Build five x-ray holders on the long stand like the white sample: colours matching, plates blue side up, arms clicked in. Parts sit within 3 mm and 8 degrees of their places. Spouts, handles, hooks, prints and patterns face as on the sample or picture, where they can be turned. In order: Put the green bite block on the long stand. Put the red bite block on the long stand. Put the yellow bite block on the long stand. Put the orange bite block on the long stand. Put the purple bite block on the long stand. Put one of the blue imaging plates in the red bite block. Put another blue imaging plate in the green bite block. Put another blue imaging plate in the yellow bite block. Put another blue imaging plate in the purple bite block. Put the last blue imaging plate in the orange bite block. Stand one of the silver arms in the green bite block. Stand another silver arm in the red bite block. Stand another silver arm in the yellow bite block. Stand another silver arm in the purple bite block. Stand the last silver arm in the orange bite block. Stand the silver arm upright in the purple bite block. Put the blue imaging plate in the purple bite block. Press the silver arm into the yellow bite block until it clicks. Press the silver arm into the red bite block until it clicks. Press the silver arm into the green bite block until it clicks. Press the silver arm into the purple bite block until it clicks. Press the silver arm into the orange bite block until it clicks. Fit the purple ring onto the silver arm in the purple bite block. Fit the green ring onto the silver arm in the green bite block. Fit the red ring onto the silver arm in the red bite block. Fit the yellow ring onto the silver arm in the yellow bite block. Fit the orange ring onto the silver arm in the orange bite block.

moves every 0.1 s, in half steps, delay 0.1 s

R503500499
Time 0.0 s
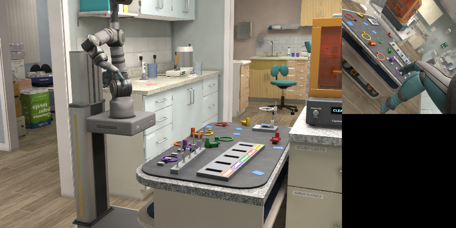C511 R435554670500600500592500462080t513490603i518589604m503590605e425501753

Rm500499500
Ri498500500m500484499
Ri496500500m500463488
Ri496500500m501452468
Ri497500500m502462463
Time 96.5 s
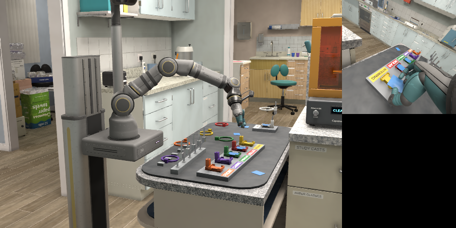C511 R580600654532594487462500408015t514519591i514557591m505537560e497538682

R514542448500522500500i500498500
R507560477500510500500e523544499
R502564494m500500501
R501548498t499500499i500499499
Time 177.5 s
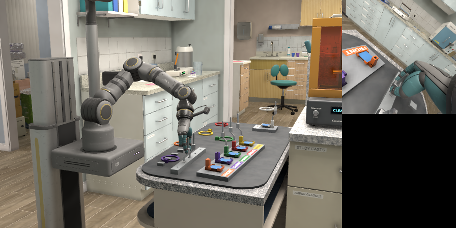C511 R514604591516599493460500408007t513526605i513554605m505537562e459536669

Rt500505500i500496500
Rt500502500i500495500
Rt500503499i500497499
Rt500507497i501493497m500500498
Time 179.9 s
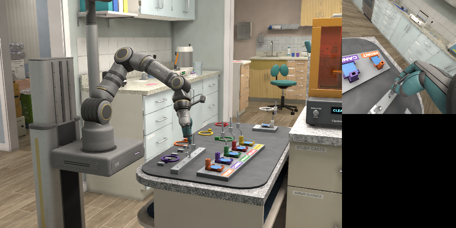C511 R516595591518598508490510401002t513530604i514551605m506538552e450523660

R514494496515458498500
R514492496515456500500
R513492498512456502500
R513494498512456502500
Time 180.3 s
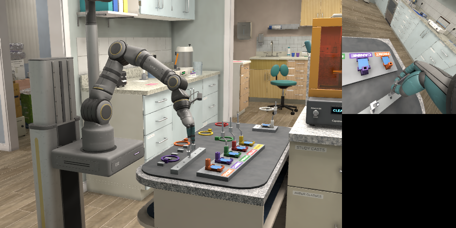C511 R519594591514597521517519403002t513530604i514551605m506538552e446516649

R515494498512456502500
R515494498512456502500
R515492498511456504500
R515492498510456503500
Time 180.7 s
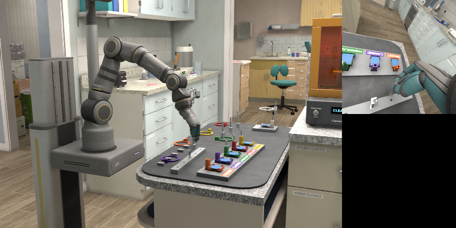C511 R521593591505595531542526413002t513530604i514551605m506538552e444513638

R515494498509456505500
R515496500507456504500
R516496501505456504500
R516494501506456502500
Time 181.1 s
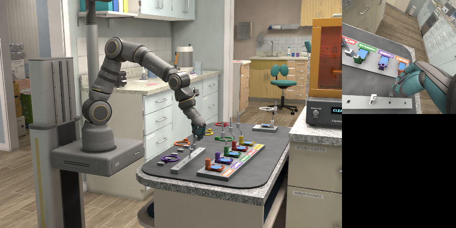C511 R523592592493593535563531429002t513530604i514551605m506538552e447514634

R515494500505456504500
R515494500503454503500
R514496502501454503500
R516496503502454501500
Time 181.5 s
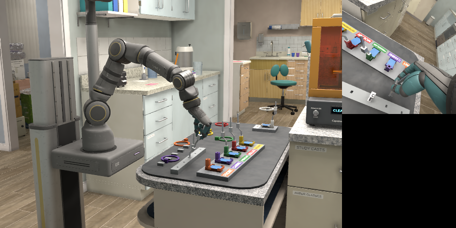C511 R526591592482593533580534450002t513530604i514551605m506538552e451515631

R514496502503456499500
R515496500501456498500t502510497
R514496502501456498500
R514496502499454496500
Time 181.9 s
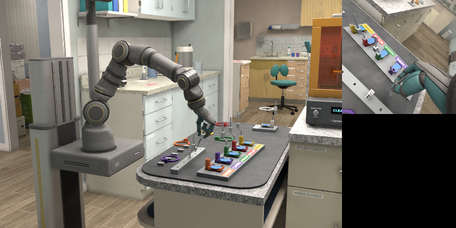C511 R528591592474593527591533475002t513530604i514551605m506538552e455518628

R514496502500456494500e520514490
R514496502500456494500e520514490
R514496502500456494500
R511498504502456492500
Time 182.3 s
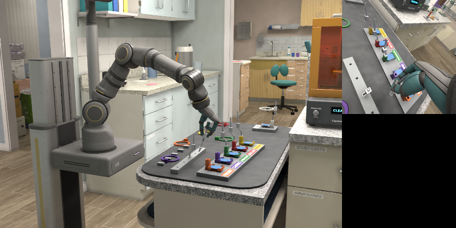C511 R531590593470594519595530501002t513530604i514551605m506538552e459520626

R512498502502456492500
R512498502503456490500
R512496502503456490500
R512496502504456489500
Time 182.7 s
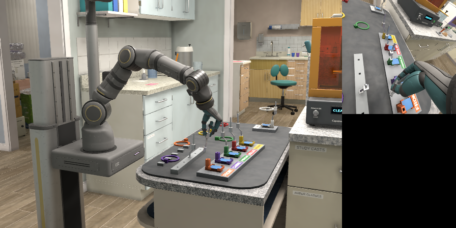C511 R533590593471595512593525528002t514530604i514551605m506538552e461522622

R512496502506456489500
R512498502506458489500
R510498501507458490500
R510498501510458488500
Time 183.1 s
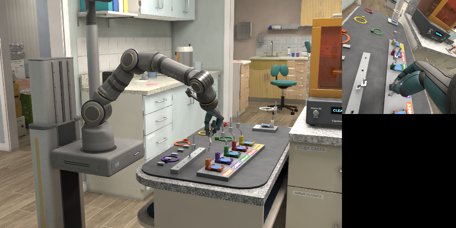C511 R535589594474596508585518550002t514530604i514551605m506538552e464525619

R510498501510458488500
R510498501510458488500
R512498502511458491500
R510498501511458491500
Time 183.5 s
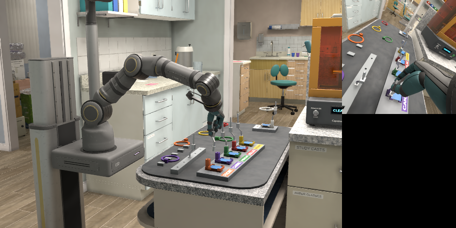C511 R537589594479598508569509572002t514530604i514551605m506538552e467529614

R509500499511460491500
R507498498511468493500
R506498500508478496500
hold
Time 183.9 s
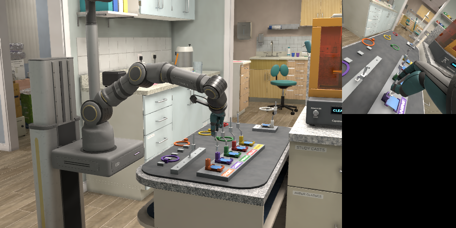C511 R539589594482598510549500587002t514530604i514551605m506538552e472538608

R500500500503496499500
R498500499
R498500499500500500500
R500498500
